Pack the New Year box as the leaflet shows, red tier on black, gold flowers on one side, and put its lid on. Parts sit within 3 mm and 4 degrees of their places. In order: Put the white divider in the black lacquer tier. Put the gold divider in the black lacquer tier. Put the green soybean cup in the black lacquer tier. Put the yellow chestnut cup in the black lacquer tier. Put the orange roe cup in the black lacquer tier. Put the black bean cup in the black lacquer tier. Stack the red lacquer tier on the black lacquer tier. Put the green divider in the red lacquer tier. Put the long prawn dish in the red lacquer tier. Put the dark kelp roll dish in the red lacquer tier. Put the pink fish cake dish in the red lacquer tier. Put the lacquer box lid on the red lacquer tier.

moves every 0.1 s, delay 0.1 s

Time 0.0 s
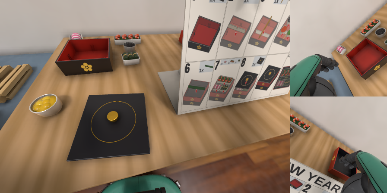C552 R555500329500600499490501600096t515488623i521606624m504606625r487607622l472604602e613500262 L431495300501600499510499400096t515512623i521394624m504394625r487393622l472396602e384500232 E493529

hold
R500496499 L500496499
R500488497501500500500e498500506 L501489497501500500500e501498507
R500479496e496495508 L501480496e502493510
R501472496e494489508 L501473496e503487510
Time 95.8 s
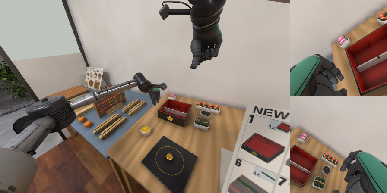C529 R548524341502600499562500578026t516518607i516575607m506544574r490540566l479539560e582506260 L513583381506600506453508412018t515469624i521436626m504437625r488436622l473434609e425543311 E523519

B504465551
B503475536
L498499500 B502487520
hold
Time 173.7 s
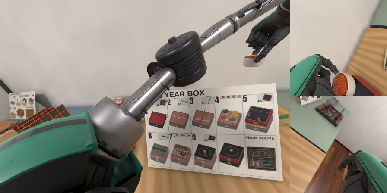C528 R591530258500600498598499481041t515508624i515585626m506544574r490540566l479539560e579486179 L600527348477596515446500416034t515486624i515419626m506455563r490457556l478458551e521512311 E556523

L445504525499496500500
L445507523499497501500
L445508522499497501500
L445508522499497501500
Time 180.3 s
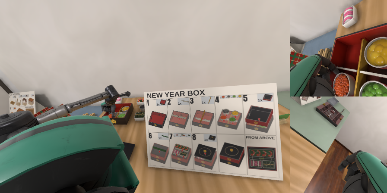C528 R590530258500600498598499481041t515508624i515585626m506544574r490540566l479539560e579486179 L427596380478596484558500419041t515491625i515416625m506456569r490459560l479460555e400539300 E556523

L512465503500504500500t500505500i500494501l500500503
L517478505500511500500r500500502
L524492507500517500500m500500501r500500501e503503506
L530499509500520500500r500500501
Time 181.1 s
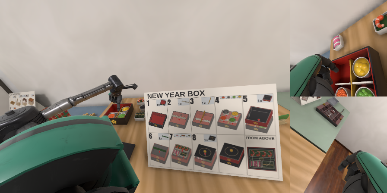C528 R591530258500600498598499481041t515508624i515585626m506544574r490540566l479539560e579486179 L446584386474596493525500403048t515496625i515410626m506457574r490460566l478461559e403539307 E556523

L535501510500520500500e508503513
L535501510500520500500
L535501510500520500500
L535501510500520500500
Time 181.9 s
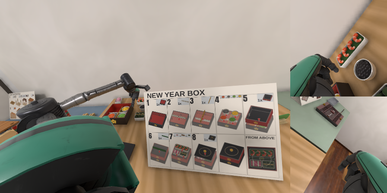C528 R590530258500600498598499481041t515508624i515585626m506544574r490540566l479539560e579486179 L474585395474596507470499405049t515497625i515410626m506457574r490460566l478461559e411538318 E556523

L522505506501517500500
L515511504501513499500
L507513501500508499500
L502507500500504499500
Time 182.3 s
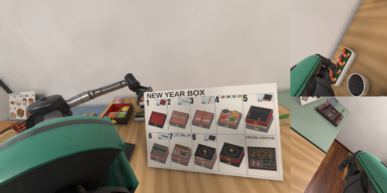C528 R590530258500600498598499481041t515508624i515585626m506544574r490540566l479539560e579486179 L482588397476596513450499414049t515497625i515410626m506457574r490460566l478461559e413538320 E556523

L500501500
hold
L500499500500500500500
L500501500
L500506500
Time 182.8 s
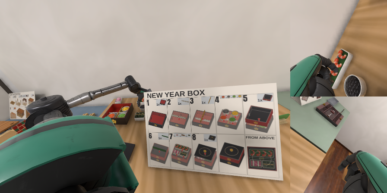C528 R590530258500600498598499481041t515508624i515585626m506544574r490540566l479539560e579486179 L483589397477596514448499415049t515497625i515410626m506457574r490460566l478461559e412538320 E556523

L500512500501500499500e500504500
L500518500
L500521499t500499500
L499520499t500497500i500502500
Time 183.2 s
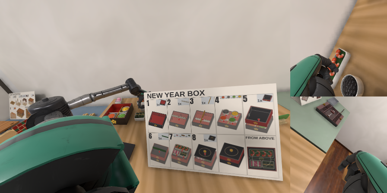C528 R591530258500600498598499481041t515508624i515585626m506544574r490540566l479539560e579486179 L483595398478596514448501415049t515497625i515410626m506457574r490460566l478461559e413539320 E556523

L500514500
L500507500
Li500499500
Lt500495500i500504500m500500498r500500499l501500499
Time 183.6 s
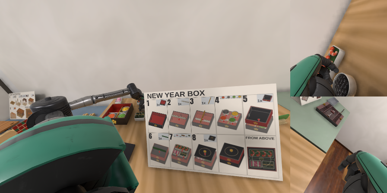C528 R591530258500600498598499481041t515508624i515585626m506544574r490540566l479539560e579486179 L483600397478596514448501415045t515494625i515411626m506457574r490460566l478461559e413539320 E556523

Lt500497500i500502500m499500500r500500501l501500500
Lt500492500i500508500m500500501r500500501
Lt500490500i500509500m500500501l500500501
Li500509500
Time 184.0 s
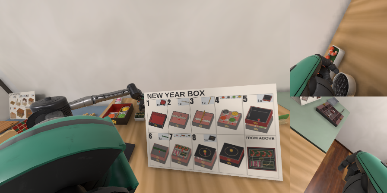C528 R591530258500600498598499481041t515508624i515585626m506544574r490540566l479539560e579486179 L483600397478596514448501415037t515489625i515417626m506457574r490460567l479461559e413539320 E556523

Lt500502500i500499500r500500499
Lt501498499i501503499m500500498r500500498l500500499
Lt501493499i501508499m500500497r500500497l500500497
Lt500491499i501509499m500500497r500500497l501500497
Lt500487499i501512499m500500497r500500497
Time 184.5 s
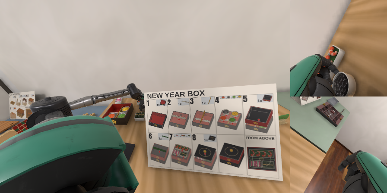C528 R591530258500600498598499481041t515508624i515585626m506544574r490540566l479539560e579486179 L483600397478596514448501415034t515487624i515419625m506457572r490460564l479461558e413539320 E556523

Lm500500497r500500497l501499498
Li501512499m500500497r500500497l500500498
Lm500500497r500500497l500500498
Lm500500497r500500497l500500498
hold
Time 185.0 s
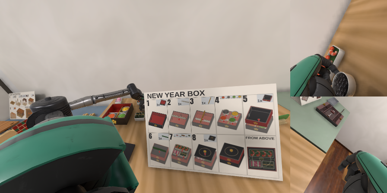C528 R591530258500600498598499481041t515508624i515585626m506544574r490540566l479539560e579486179 L483600397478596514448501415033t515486625i515420625m506456567r490460560l479460554e413539320 E556523

L500494500m500500497r500499498l500499498
L499485500
L497473500
L492461500m500499498r499499499l500499499
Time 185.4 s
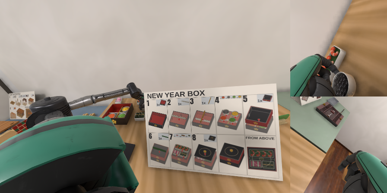C528 R591530258500600498598499481041t515508624i515585626m506544574r490540566l479539560e579486179 L483597397478596515448501415033t515486625i515420625m506456564r490459558l479459552e412539319 E556523

L483457501500501500500e491502489
L472462501500503500500e486504483
L462473501499507500500m500499500r500499499
L453482502499512500500
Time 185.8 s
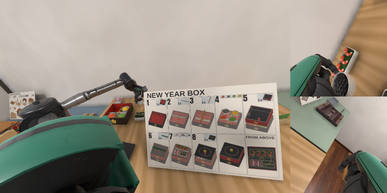C528 R591530258500600498598499481041t515508624i515585626m506544574r490540566l479539560e579486179 L475582398478596515445501416033t515486625i515420625m506455562r490459557l478459552e407540313 E556523

L447492501500514500500
L445497502500513500500e484508471
L445500502500512501500e488510475
L444501502500512501500e491511479
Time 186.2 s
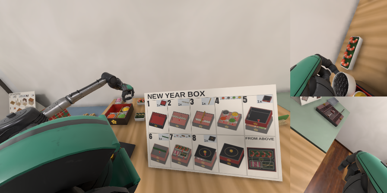C528 R591531258500600498598499481041t515508624i515585626m506544574r490540566l479539560e579486179 L454579399481596519431501427034t515486625i515420625m506455563r490458556l478458551e401542302 E556523

L447500501500512500500e494510485
L452501501500512500500
L464506501500510501500
L479511501500506501500
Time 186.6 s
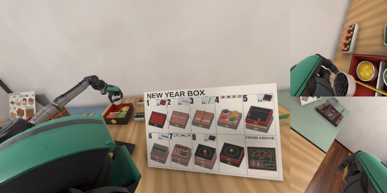C528 R591530258500600498598499481041t515508624i515585626m506544574r490540566l479539560e579486179 L434579399485596522420501440034t515486625i515420625m506455563r490458556l478458551e399546297 E556523

L491511500
L497506500
hold
hold
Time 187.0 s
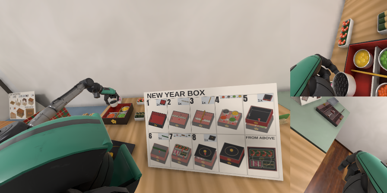C528 R591530258500600498598499481041t515508624i515585626m506544574r490540566l479539560e579486179 L430582400485596522418501442034t515486625i515420625m506455563r490458556l478458551e399546297 E556523

hold
L500507499500501500500
L500515498500502499500
L500524498
L500527499
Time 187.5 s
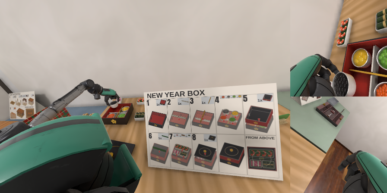C528 R591530258500600498598499481041t515508624i515585626m506544574r490540566l479539560e579486179 L430586399486596523418501443034t515486625i515420625m506455563r490458556l478458551e398548296 E556523

L500525499
L500519499
L500514499
L500512499t502488499r500499499
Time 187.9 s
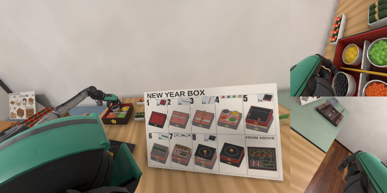C528 R591530258500600498598499481041t515508624i515585626m506544574r490540566l479539560e579486179 L430596399486596523417501444034t515486625i515420625m506455563r490458556l478458551e399550295 E556523

hold
L500502500
hold
hold
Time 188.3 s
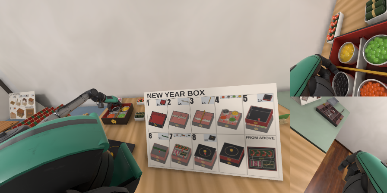C528 R591530258500600498598499481041t515508624i515585626m506544574r490540566l479539560e579486179 L430598399486596523418501443035t516486624i515419626m506455563r490457556l478458551e399550295 E556523

Lt500494499i500506499
Lt499500500i500500501
Lt500501500i500499500
Lt500502500i500499500
Lt500502500i500498500
Lt500503500i500497500
L500500500t500503500m500500501r500500501
Lm500501505r500501502l500501504
L500496500m500500506r500502506l500501503
L500488500m500500506r500501504l501502506
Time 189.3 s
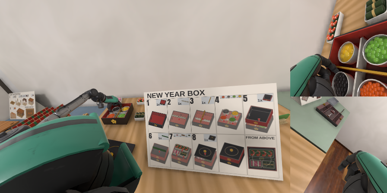C528 R591530258500600498598499481041t515508624i515585626m506544574r490540566l479539560e579486179 L430598399486596523418502443041t515491625i515415626m506455564r490458557l478459552e399550295 E556523

L500479500m500500505r500503504l501501504e500498501
L500471500m500501505r500502503l501501504e500496502
L500470500r500501503l500500502e500495502
L500476500m500501502
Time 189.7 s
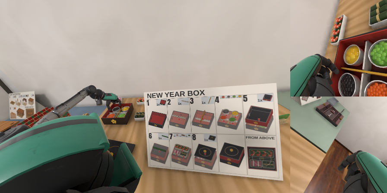C528 R591530258500600498598499481041t515508624i515585626m506544574r490540566l479539560e579486179 L430591399486596523418502443041t515491625i515415626m506456572r490461563l479461558e399549296 E556523

L500486500r500500502l500500501
L500493500r500499502
hold
hold
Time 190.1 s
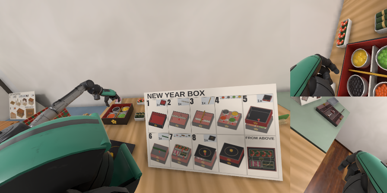C528 R591530258500600498598499481041t515508624i515585626m506544574r490540566l479539560e579486179 L430584399486596523417502444041t515491625i515415626m506457574r490460566l479461560e399548296 E556523

hold
Lt500501500i500499500m500500501
Lt499505501i501494501m499499512r500500503l501501501
Lt499512500i503487500m498489532r499499524l501503513
Lt500517499i505483499m498460546r496474550l499491537
Lt500515498i505489499m499441536r497440549l493458546
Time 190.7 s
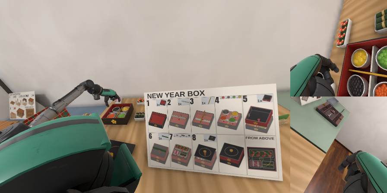C528 R591530258500600498598499481041t515508624i515585626m506544574r490540566l479539560e579486179 L430584399486596523417501444056t515500625i517405626m505452598r490461582l480464569e399548296 E556523

Li503493498m500450516r498437528l491438528
Lm500477502r501464505l495449506
Lm500491500r501485498l499473494
Ll501490496
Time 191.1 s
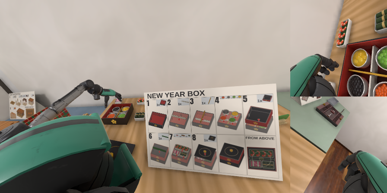C528 R591530258500600498598499481041t515508624i515585626m506544574r490540566l479539560e579486179 L430584399486596523417501444096t515512623i521398626m504397625r488398622l472403606e399548296 E556523

L506500499500501500500t500495501i500503500m500507500r500504499l501511504
L515500498499504498500t500490501i500508500m500512500r500512500l500508504
L529500496498507497500t500486501i500507499m500511500r500512500l500509504
L543499494498510495500t500487500i501505498m500511500r500512500l500506501
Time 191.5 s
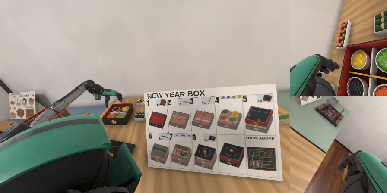C528 R591530258500600498598499481041t515508624i515585626m506544574r490540566l479539560e579486179 L434584399489597522416502446084t515504624i520406627m504404625r488404622l473408608e399548298 E556523

L552500492498512494500t500488500i501507499m500512500r500512500l500512501
L556500491498514493500t500488500i500512500m500512500r500512500l500512500
L557500491497514493500t500488500i500513500m500512500r500512500l500510499
L558500492497514493500t500489500i500512500m500512500r500512500l500509500e511505521
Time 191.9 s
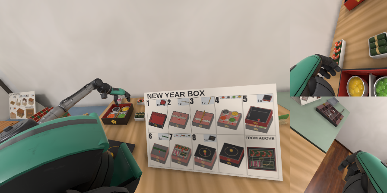C528 R591530258500600498598499481041t515508624i515585626m506544574r490540566l479539560e579486179 L455585395500598521408508461056t515488624i521417625m504418626r488419622l473422609e402548303 E556523

L558500492497514493500t500490500i500512500m500512500r500511500l500505500
L558500492498514493500t500492500i500505500m500506500r500505500l500503500
L557500492498514494500t500497500i500505500m500504500r500503500
L557499492498514493500i500501500m500501500
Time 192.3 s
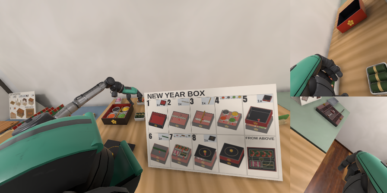C528 R591531258500600498598499481041t515508624i515585626m506544574r490540566l479539560e579486179 L476585392511598516404514477033t515478625i521429625m504430626r488430622l473428609e406549310 E556523

L557500492497514493500t501497499i500504499m500503499
L558500492497513493500t500498500i500502500m500501500
L558500492498513493500t500497500m500501500
L557500492498514493500t500493499i500503500m500501500
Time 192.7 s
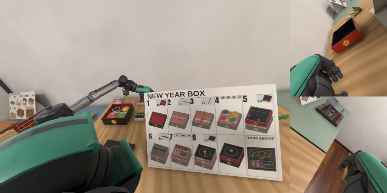C528 R591531258500600498598499481041t515508624i515585626m506544574r490540566l479539560e579486179 L502585388523597508403523497028t515475624i521432625m504432625r488431622l473429609e417546324 E556523

L557500492498514493500t500501500i500499500m500499500
L557500492498514493500t500502500i500499500m500499500
L558500492498513493500
L557500492498513494500
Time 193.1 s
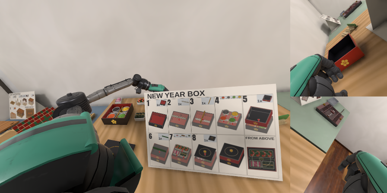C528 R591531258500600498598499481041t515508624i515585626m506544574r490540566l479539560e579486179 L526585385533594500407532515027t515474624i521432625m504432625r488431622l473429609e431540335 E556523

L556500493498513494500
L555500493498513494500e552496518
L547500493498511494500e546506514
L535501494498508495500e534509508
